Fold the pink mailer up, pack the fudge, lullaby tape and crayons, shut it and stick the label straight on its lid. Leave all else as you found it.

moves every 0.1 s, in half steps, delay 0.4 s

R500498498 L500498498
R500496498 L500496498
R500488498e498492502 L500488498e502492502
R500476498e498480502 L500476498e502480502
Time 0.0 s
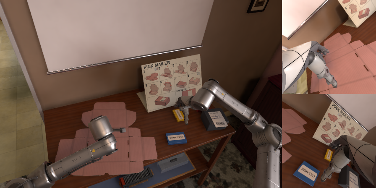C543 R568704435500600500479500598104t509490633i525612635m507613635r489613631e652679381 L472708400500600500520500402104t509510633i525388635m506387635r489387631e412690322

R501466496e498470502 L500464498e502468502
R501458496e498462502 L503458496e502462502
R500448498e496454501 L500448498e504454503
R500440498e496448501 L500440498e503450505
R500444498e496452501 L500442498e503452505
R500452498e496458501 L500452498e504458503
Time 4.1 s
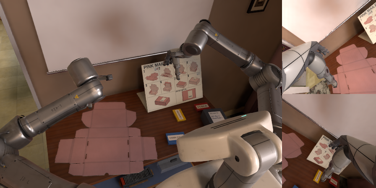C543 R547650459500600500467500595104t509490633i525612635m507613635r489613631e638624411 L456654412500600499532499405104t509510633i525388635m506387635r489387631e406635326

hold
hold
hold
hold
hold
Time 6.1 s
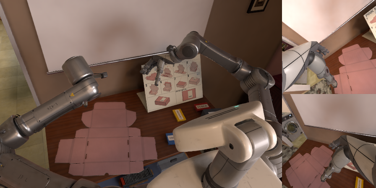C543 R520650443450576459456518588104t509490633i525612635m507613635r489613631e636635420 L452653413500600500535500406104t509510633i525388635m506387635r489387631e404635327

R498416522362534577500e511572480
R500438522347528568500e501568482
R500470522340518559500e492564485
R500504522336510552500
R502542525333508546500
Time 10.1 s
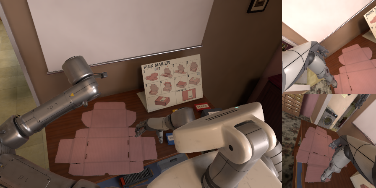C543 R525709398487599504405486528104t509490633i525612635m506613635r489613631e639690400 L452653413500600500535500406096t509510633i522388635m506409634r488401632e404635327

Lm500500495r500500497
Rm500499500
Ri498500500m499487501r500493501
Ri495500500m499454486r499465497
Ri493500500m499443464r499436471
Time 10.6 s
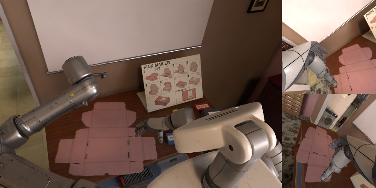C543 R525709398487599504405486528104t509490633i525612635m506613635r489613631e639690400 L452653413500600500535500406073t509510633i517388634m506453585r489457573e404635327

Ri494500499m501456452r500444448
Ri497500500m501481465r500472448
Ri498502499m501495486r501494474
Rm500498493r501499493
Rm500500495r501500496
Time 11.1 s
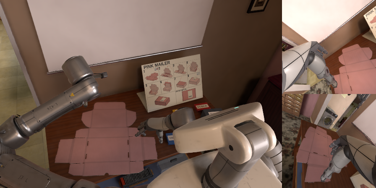C543 R525709398487599504405486528083t509490633i520612635m506566619r489571625e639690400 L452653413500600500535500406074t509510633i516388634m506453581r489457572e404635327

hold
hold
R487534480t501505501i500492502 L496524487502516500500t501495501i500503501
R476570464t501509501i500488502 L487548478502530498500t502491501i500507501
R471592457t502511501i500487501 L480562470504536499500t502489501i500509501
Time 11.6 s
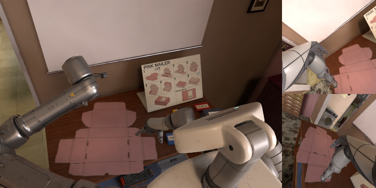C543 R525709398487599504405486528074t509490633i516612634m506547582r489543574e639690400 L452653413500600500535500406074t509510633i516388634m506453581r489457572e404635327

R476594464t502510500i500490499 L480562470504538499500t502490500i500510500
R486600475t502509499i500491496 L482562471504538499500t502491499i500509500
R496596487t502509495i500491493 L484562473505538497500t502491495i500510496
R501562494t502509493i500491491 L486560473505538497500t502491492i499510493
R502524498t502509490i500491492 L484562473502538498500t503491490i500510490
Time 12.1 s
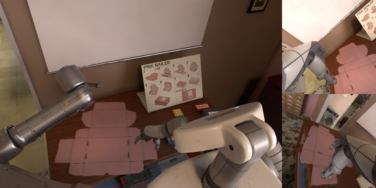C543 R521721393487599504405486528059t510499634i516600636m506547581r490543572e635699394 L450661409500600501519501402061t510501634i516396636m506453581r489457572e401640318

Rt502509492i500496495 L484562473504538499500t502493494i500509492
Rt501503496i500497498 L482562475504538499500t501497496i500504495
Rt500501499 L484560473504538499500t500499498i500503498
L484560473502538498500
Rt500502500 L484562473502538498500t500498500
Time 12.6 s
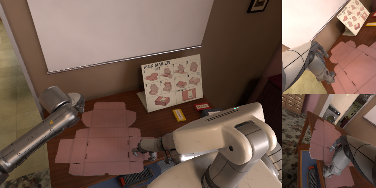C543 R518739390487599504405486528034t513515627i516584626m506547581r490543572e636708383 L445677403503600504485504401036t514485626i516413628m506453581r489457572e398646299

Rt499500502i500498500 L484560475504538499500t500497500
Rt500505500i501493498m500500498r500501498 L484560473504538499500t500497501i501505499m500500499r500500499
Rt500502499i500500499m500500499r500501500 L484560473502538498500t500501500i500501500
Rt500503499i500498500r499500500 L484560473502538498500t500499500i500501500
Rt500499499i499504501m500500501r500500501 L484562475504538499500i499498501
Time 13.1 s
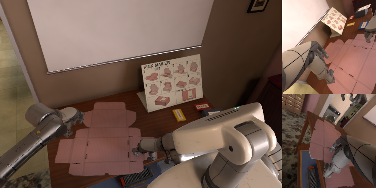C543 R518739390487599504405486528029t514519623i517581624m506547581r490543572e636708383 L441692397506600505456507411030t514482622i517419623m506453581r489457572e397648289

L484562475504538501500t500499500
L486562473504538501500
L486572475502538500500i500499500
L485586477502534498500
L490598484502524500500
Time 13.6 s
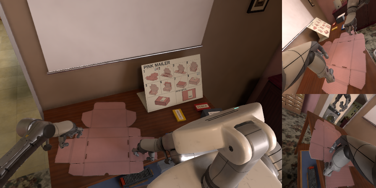C543 R518739390487599504405486528025t515522622i517578623m506547580r489544571e636708383 L436710390510599506427512433026t515479622i517421623m506453580r489457571e398653286

L496598489502514500500e517552521
L499564494500506502500
hold
hold
hold
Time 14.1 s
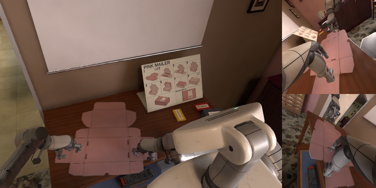C543 R518739390487599504405486528027t515521622i517580623m506547580r490544571e636708383 L432728385513599506411515457026t515479622i517420624m506453580r489457571e402666289

hold
hold
hold
L504496499
hold
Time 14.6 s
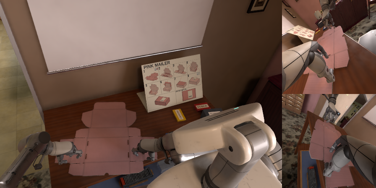C543 R518739390487599504405486528027t515521622i517580623m506547580r490544571e636708383 L431739384513599506409514460026t515479622i517420624m506453580r489457571e403669291

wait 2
R499516496 L499516496
R495534491 L495532491
R495538491 L497536491
R499528496 L501526496
R500518498 L504514499
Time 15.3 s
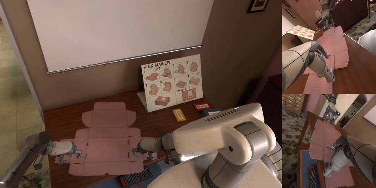C543 R518739390487599504405486528027t515521622i517580623m506547580r490544571e636708383 L432739384513599506409514460026t515479622i517420624m506453580r489457571e403669291

Rt500500502
Rt500500503
R500514498502500502500t500500504
R500514498 L504510499t500500503
Rt499500505
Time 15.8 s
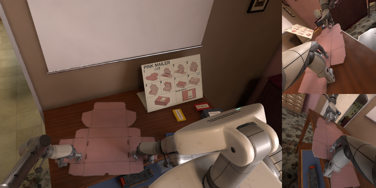C543 R517745389487599504405487528027t515521620i517580623m506547580r490544571e635710381 L431745383512599506409513460027t515479621i517420624m506453580r489457571e404672291

R498514498
R491506494t499499505 L511502496t500501504
R485500492 L517494493
R481500491 L521494493
R481504493 L523498496
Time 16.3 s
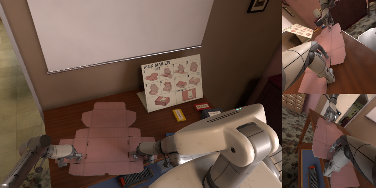C543 R518744389487599504405487528026t515522621i517580623m506547580r490544571e635710381 L431745383511599505409513460026t515479621i517420624m506453580r489457571e404672291

R483506495 L521500497
R488506498 L518500499t500499500
R492500499500500502500t500502501 L512496500
R494496499 L508490499t501497499
R496490497t501505499 L506484499t501495499
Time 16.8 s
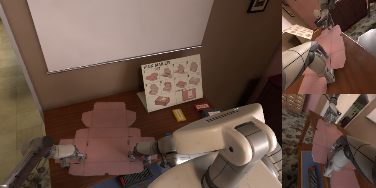C543 R514743388487599504405487528028t514520624i517580623m506547580r490544571e631711382 L434743382512599505409513460028t514480624i517420624m506453580r489457571e404672290

R496482497t501507499 L506478499t501493498
R498468498501500504500t501508498e496490512 L508468499502500498500
R496460499501500506500t502509497e493488515 L510460500503500496500t502491498
R486454498501502506500t502509497e484494514 L518454501501498494500t502491498
R474452498501506506500t502509497e468502511 L530452501501496494500t502491498
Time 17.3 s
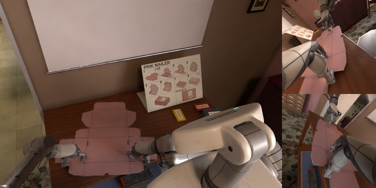C543 R512743388488599504405487527031t514516625i517580623m506547580r490544571e629711382 L436742382512599505409514460031t514483624i517420624m506453580r489457571e403671289

R460452498503508509500t502509498 L544454503503494492500t502491498
R450460496505510509500t502510498 L556462503504492490500
R440478496505512509500t500501500 L564478506506488491500t501496499
R432494495504514511500t499496501 L570494507506486491500t499503501
R430516495503514509500t499495501 L574516506505484493500t499505501
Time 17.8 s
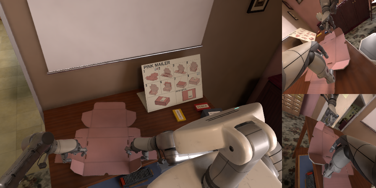C543 R509733387484599505406483529030t514518622i517580623m506547580r490544571e626710385 L438732383515599507410516459029t515481622i517420624m506453580r489457571e402667288

R436530496503514507500 L570532505503484494500t499505501e512530500
R456544499501514504500 L550542504503486496500
R480550501502514502500 L526546504502488498500
R496546499 L510546502502492500500
R500538498 L504538499
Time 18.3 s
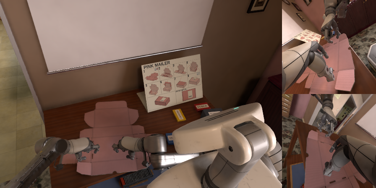C543 R491730387478597510411475539025t515522622i517580623m506547580r490544571e610716381 L456730384521597513417524450025t515477622i517420624m506453580r489457571e403669285

R502524500 L502522498
R504504501 L500504500
R508472499500498500500e503490521 L496470497500502500500
R516444499500494500500e504480539 L488442496500506500500
R535432498498488498500 L470432495497512504500
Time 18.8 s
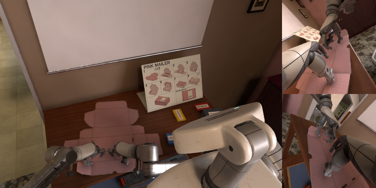C543 R487741387477597512415474545026t515522622i517580623m506547580r490544571e605721372 L461741385521597515421526444026t515478622i517420624m506453580r489457571e406676285

R554438503497486493500 L452440494495516507500
R575448512496484489500 L429446501494516509500
R588458522496482487500 L414456508494518511500
R592478543496484489500 L406476529494516511500
R585498564496486489500 L412498553494514509500
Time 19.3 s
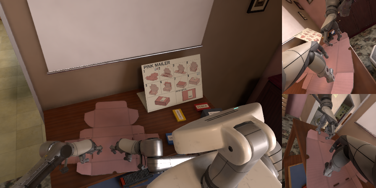C543 R490733387477597511413475542026t515522622i517580623m506547580r490544571e607718378 L458733385521597514419525447026t515478622i517420624m506453580r489457571e403671285

R559512587 L435512577495510505500
R528514602497494495500 L460516595
R507518608 L479518606497502504500e531524619
R498516611 L490518610499500504500e537516621
R497516609 L494518611e547512623
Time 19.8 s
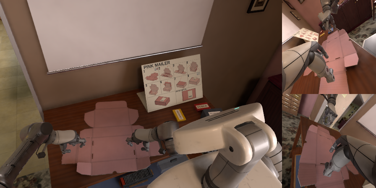C543 R512726397486599505405485529026t515522622i517580623m506547580r490544571e626706390 L435725392514599507410516459026t515478622i517420624m506453580r489457571e401665293

R496522603 L495522605e555510622
R495548580 L498548585e561516609
R497570554 L501570559
R500554524 L502554527
R501522506 L501522508
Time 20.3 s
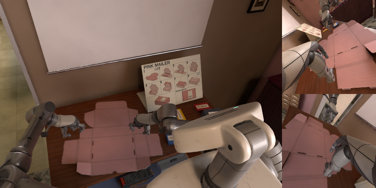C543 R513731425487599503405487527026t515522622i517580623m506547580r490544571e631694400 L430730419514599505409515460026t515478622i517420624m506453580r489457571e410670322

hold
L503498496
hold
hold
R500500498
